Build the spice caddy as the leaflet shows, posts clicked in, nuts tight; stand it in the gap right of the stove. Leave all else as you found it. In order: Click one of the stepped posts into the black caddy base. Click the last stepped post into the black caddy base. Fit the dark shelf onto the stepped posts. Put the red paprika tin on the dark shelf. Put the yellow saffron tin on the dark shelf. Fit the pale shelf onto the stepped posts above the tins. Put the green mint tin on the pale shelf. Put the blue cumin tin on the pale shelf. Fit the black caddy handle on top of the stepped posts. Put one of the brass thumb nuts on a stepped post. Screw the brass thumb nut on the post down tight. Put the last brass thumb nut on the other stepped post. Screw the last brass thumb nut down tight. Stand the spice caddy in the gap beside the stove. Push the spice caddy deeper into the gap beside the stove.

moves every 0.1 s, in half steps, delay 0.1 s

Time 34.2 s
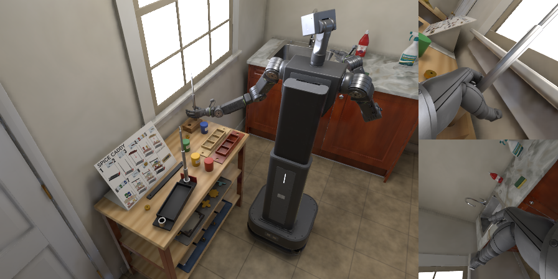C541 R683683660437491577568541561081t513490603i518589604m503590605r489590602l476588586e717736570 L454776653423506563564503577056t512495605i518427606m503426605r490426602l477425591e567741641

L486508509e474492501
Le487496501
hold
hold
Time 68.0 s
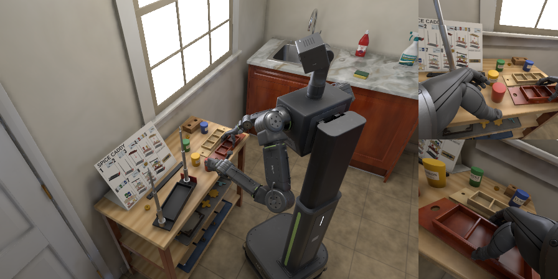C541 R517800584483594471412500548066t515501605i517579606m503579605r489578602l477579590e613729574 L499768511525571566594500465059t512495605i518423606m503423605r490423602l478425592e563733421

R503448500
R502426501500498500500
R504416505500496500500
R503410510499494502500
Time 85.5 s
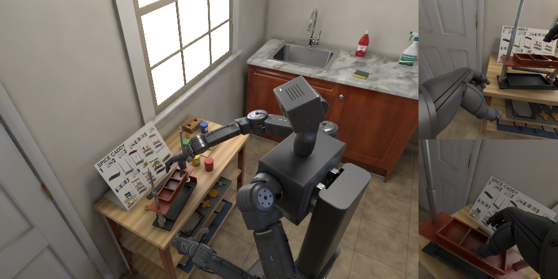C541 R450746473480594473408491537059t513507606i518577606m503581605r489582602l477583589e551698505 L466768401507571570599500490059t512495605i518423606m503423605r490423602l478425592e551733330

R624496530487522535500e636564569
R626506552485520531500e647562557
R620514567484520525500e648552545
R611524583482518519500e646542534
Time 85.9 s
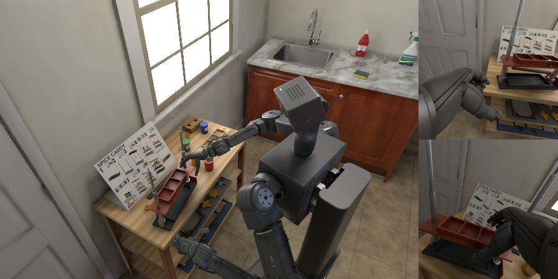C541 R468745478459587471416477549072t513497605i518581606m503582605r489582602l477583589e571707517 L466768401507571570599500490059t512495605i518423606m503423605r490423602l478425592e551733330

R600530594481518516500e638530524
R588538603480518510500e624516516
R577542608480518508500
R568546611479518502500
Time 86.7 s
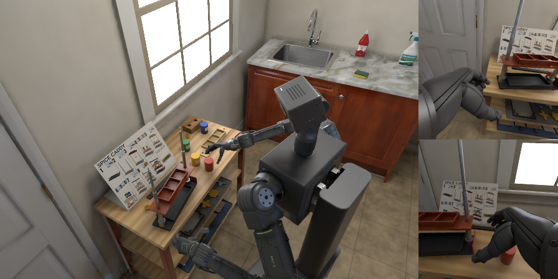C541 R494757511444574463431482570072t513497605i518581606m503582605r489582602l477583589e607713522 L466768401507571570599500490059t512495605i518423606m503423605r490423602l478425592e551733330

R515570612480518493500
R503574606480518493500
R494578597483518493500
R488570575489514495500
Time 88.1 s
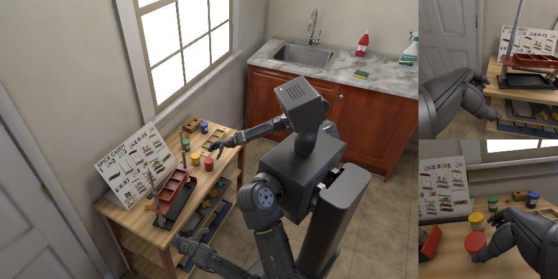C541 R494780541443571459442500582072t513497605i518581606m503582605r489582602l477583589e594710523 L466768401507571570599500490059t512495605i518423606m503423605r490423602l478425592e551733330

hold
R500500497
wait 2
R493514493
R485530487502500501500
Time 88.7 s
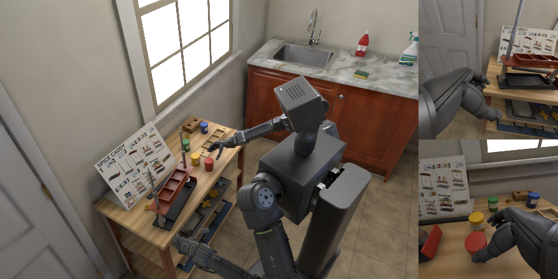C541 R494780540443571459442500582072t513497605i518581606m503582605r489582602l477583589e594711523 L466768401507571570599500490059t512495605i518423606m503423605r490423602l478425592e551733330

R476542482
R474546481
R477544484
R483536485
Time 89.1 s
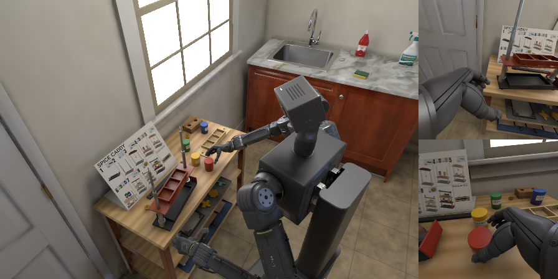C541 R490787538442571459442500581072t513497605i518581606m503582605r489582602l477583589e589716519 L466768401507571570599500490059t512495605i518423606m503423605r490423602l478425592e551733330

R487528488
R490522490
hold
hold
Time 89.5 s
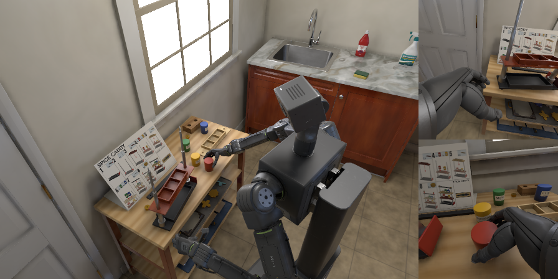C541 R488792536442571459442500582072t513497605i518581606m503582605r489582602l477583589e585719516 L466768401507571570599500490059t512495605i518423606m503423605r490423602l478425592e551733330

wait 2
Rt500501500i500498500m500498500r500498500l500499500
Rt500507500i500493500m500492500r500492500l500494502
R501500498t500510500i500489500m500488500r500489500l500493503
Rt500509500i500490500m500489500r500489500l500491502
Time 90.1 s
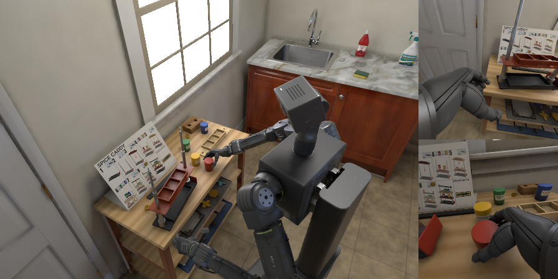C541 R487793536442571459442500582067t513499605i518578606m503579605r490579602l477580589e584720515 L466768401507571570599500490059t512495605i518423606m503423605r490423602l478425592e551733330

Rt500508500i500497500m500495500r500496500l500492501
Rt500502500i500497500m500501500r500497500
Rt501518498i500491499m500495499r500496500l500496500
Rt503538490i499480496m500488497
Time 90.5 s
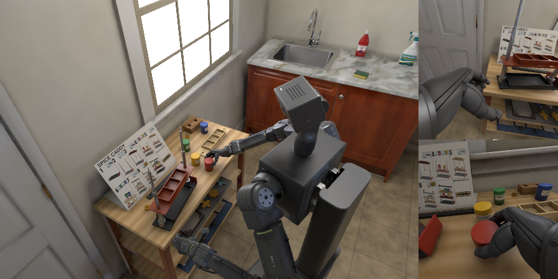C541 R487793536442571459442500582051t513507605i518570606m503571606r490569602l477570591e584720515 L466768401507571570599500490059t512495605i518423606m503423605r490423602l478425592e551733330

Rt505551478i499471492m501482495
Rt504548480i499473493m501483496r500492499
Rt503543483i500473494m501481496r501493499l500496500
Rt502535489i500478496m500485498r501494499l500495500
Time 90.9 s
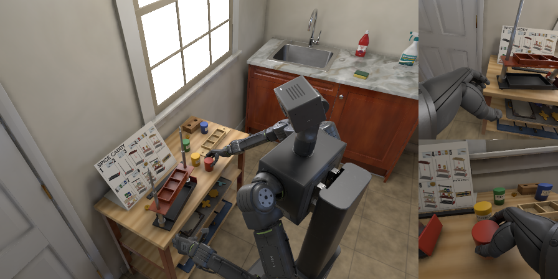C541 R487793536442571460442500582046t514511605i517569605m503570605r489567602l477568592e584720515 L466768401507571570599500490059t512495605i518423606m503423605r490423602l478425592e551733330

Rt500527493i500483497m500488498r501496499
Rt499519497i499488499m500491499r500497500
Rt498513498i499491499m501493499r500498500
R503486500t498508499i499494499m501494499r500499500
R503462500t498507500i500496500m500495500
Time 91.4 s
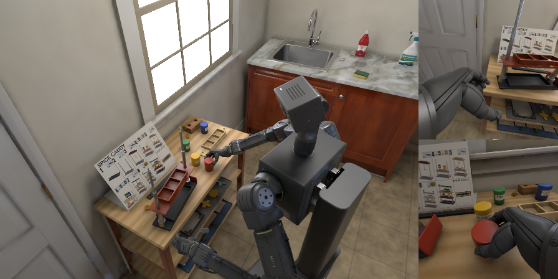C541 R487793536442571459442500582048t514508605i518568605m503569605r489566602l477563592e584720515 L466768401507571570599500490059t512495605i518423606m503423605r490423602l478425592e551733330

R503436490t499506500i500497500
R508418471500496500500t500510500i500497500
R513406448499492502500t501518498i500493499m500494498e559462535
R519398432499490502500t502528495i500488498m501491498r500497500
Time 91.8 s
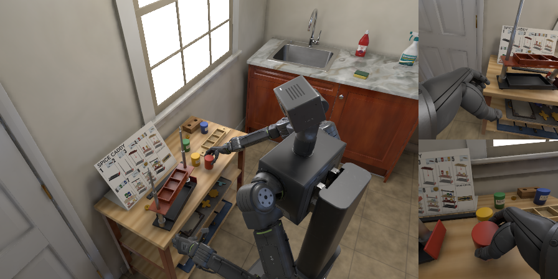C541 R488783533443571459442500581049t512507605i518568605m503569606r489566602l477563592e592716520 L466768401507571570599500490059t512495605i518423606m503423605r490423602l478425592e551733330

R523394420t503531494i499486498m501490498r500496499
R525394414500492500500t502528495i499487498
R527398408500492500500t501523497i499489499m500491499
R528400407500490500500t501518497i500491499m500492498r501498500
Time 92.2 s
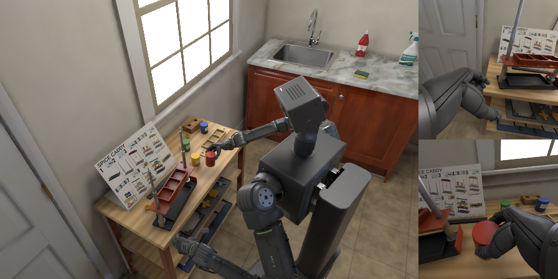C541 R491768523444571457439499579047t513508605i518568605m503569606r489565602l477563592e600712523 L466768401507571570599500490059t512495605i518423606m503423605r490423602l478425592e551733330

R528402404499490502500t500514499i500493500m500493499
R528404404499490502500t500511499i500495500m501494499r500499500e523470512
R526408400497488500500t500510500m501495499
R522412398498486499500t500512499
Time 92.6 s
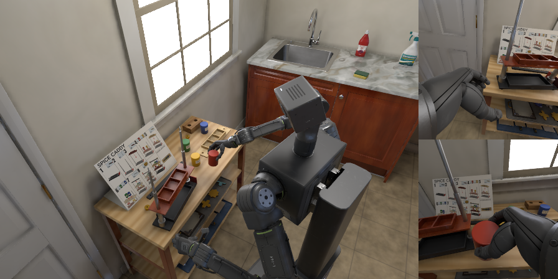C541 R495752507446571455435499576048t513507605i518568606m503569606r490565602l477563592e607708525 L466768401507571570599500490059t512495605i518423606m503423605r490423602l478425592e551733330

R517422401498486499500t500517498i499493499m500494498
R507438411500486500500t501524496i499489498m500492498r501498500
R496456428500486500500t501528495i499487498m500490498r501497500
R487476446500486500500t501525496i500488499
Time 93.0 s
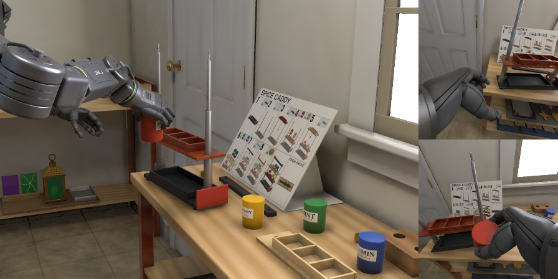C514 R461562562490571570599500515048t513508605i517568605m503569605r489565602l477563592e427527454 L407591641553571453434500425059t512495605i518423606m503423605r490423602l478425592e299557613

R478490534500488502500t500521497i500490499m501491499
Rt500518498i500491499m501492499
R494498508502496500500t500516498i500493499m500493498r500498500
Rt500513499i499494500m500494499
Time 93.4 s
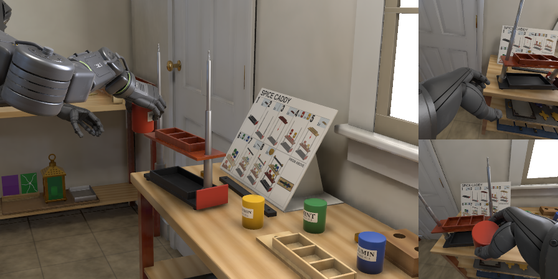C514 R457559568485571569598500522048t513508605i518568605m503569606r490565602l477563592e429527458 L407591641553571453434500425059t512495605i518423606m503423605r490423602l478425592e299557613

Rt500512499
Ri499495499
Rt500516499i500493499m500493499 B501501501
Rt500517498i500492499 B507506510
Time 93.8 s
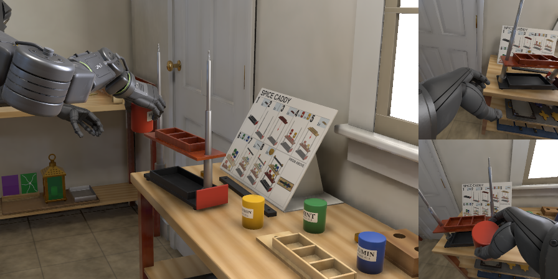C514 R456559569484570569597500522048t513507605i517568606m503569606r489565602l477563592e429527458 L407591641553571453434500425059t512495605i518423606m503423605r490423602l478425592e299557613

Ri500493499 B518515525
B529524541
B537532553
Rt500515499 B541535558
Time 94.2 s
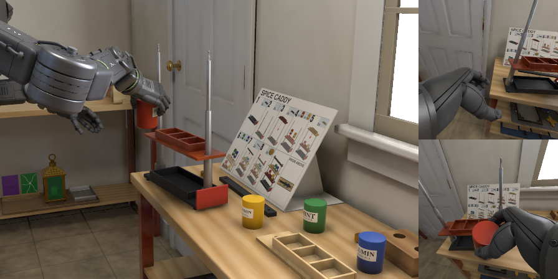C514 R459558582480570568596499529048t513508605i518568605m503569606r489565602l477563592e441527471 L405590650556571458439501421059t512495605i518423606m503423605r490423602l478425592e301557617

R502500506 B540534555
B533528547
B523520533
Rt500523497i500490499m501492498r500497499 B511509516
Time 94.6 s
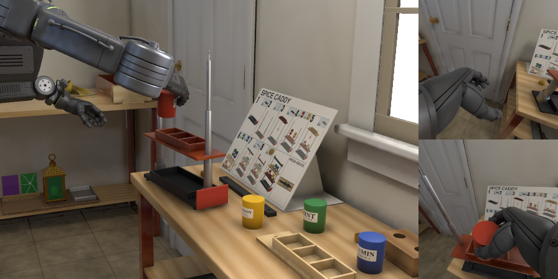C514 R468560621468571563590500544048t513507605i518568605m503569606r489565602l477563592e466527506 L403592679562571466453499412059t512495605i518423606m503423605r490423602l478425592e304557627

Rt500526496i500489499m501491498
hold
Rt500522497i499490499
Rt500519497i499491499m500492498r501498500
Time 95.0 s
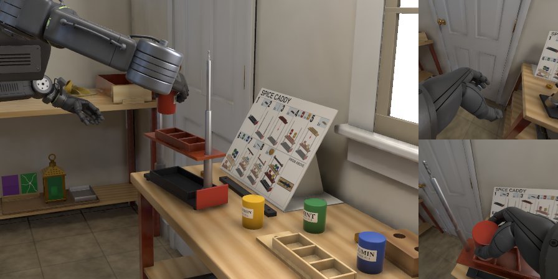C514 R467559625467570563588499547048t513508605i518567605m503569606r489564602l477563592e470527511 L400591682563571469455500410059t512495605i518423606m503423605r490423602l478425592e303556628

Rt500517498i499492499m500493498
Ri500493499
Rt500516499
hold
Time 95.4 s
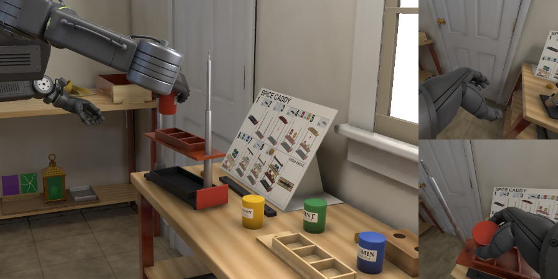C514 R467559626467571563588500547048t513508605i518567605m503569605r489565602l477563592e470527512 L401591683563571468455500410059t512495605i518423606m503423605r490423602l478425592e304557628

Rt500518498
Rt501524496i499490499m501492498
Rt501531493i499486498m501490498r500496499
Rt501530494
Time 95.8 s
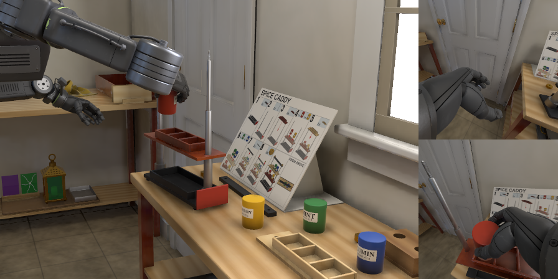C514 R467559625467570563588500547048t513508605i518567605m503568605r489565602l477563592e470527512 L400591682563571469455500410059t512495605i518423606m503423605r490423602l478425592e304557628

Rt501525495i499488498m500490498r500497499
R498502504500498500500t500520497i500490499m500492498
R498508510500496500500t500515499i500493500m500493499r501498500
R498512516500494500500t500511499i500495500m501494499r501499500
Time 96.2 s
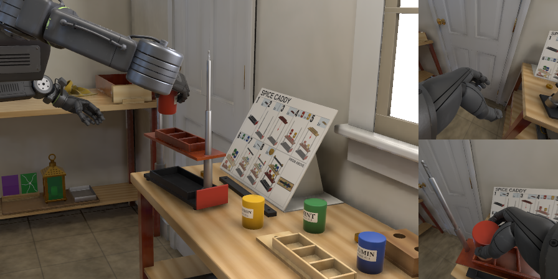C514 R467559626467571563588500547048t513508605i517568605m503569605r489564602l477563592e470527512 L400591682563571469455500410059t512495605i518423606m503423605r490423602l478425592e304557628

R498516516500494500500t499509499i499496500m501495499
R500518514500494500500t500511499
R502520512t500516499i499494500m500494499
R504522512500496500500t501523497i500490499m500492499r500498500
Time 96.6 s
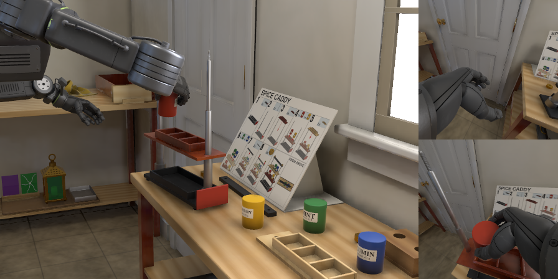C514 R467562628465571561587500550049t512507604i517568605m504569605r490565602l477563592e470528515 L401591682563571469455500410059t512495605i518423606m503423605r490423602l478425592e304557628

R504522510500496500500t501528495i500487498m500490498r500497500
R504524508500496500500t501525496i500488498
R504524506t501521497i499490498m500491498
R504526504500498498500t500518498i499492499m500492499
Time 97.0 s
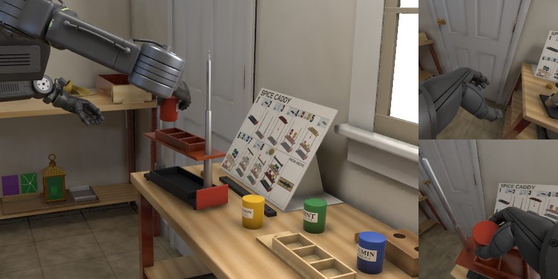C514 R468566630463570560585500552047t513508605i518567606m503569605r489565602l477563592e470530517 L400591682563571469455500410059t512495605i518423606m503423605r490423602l478425592e304557628

R502526502500496498500t500516499i499493500m501493499
R500520500t500515499i500494500r501498500
hold
R498502500500500500500t500518498i500492499
